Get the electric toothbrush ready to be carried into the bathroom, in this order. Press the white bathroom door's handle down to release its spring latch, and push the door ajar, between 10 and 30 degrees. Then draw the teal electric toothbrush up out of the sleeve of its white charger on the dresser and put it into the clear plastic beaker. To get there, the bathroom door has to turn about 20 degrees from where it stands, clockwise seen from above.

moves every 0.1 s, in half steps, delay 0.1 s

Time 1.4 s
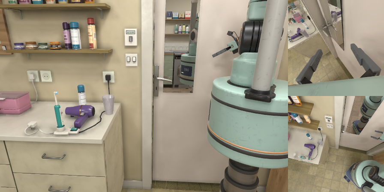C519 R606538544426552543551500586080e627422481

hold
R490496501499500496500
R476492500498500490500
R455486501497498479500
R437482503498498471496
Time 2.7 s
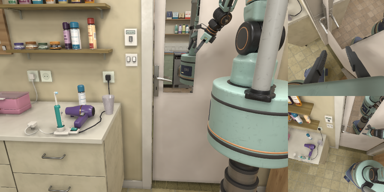C519 R575533545462582544545475586049e605411458

R423516499515498468500
R442516497511498477500e495506521
R462514498510498485500e510508528
R472512500510498489500e516508531
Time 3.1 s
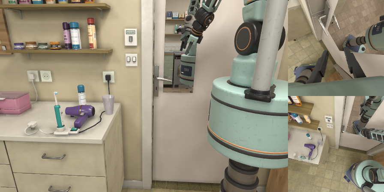C519 R562535544477583550538460583041e600412459

R470512500509498491500e506508529
R468512499509498491500e500508528
R462522496512496490500e494514542
R444542494520492487500e487528575
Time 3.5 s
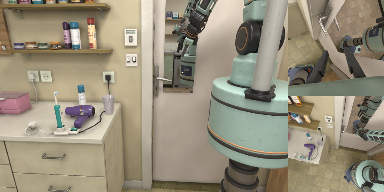C519 R557538544482582555534453581041e601413464

R425562491526486488500e479548614
R414578491533482493500e471572643
R421582490533480499500e466588649
R431578488532480505500
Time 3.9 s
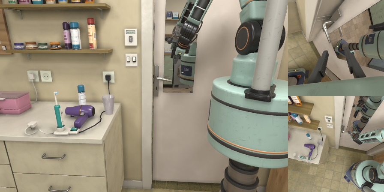C519 R544549543482573566525438575041e598420481

R443566489525482508500
R459550490519486507500
R475532494513490506500
R490516497
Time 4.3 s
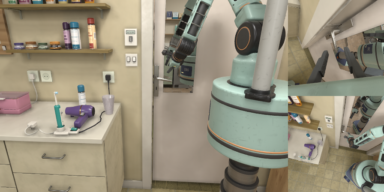C519 R534560541472562573520429567041e592436502

hold
R502500500
hold
hold
R500514516
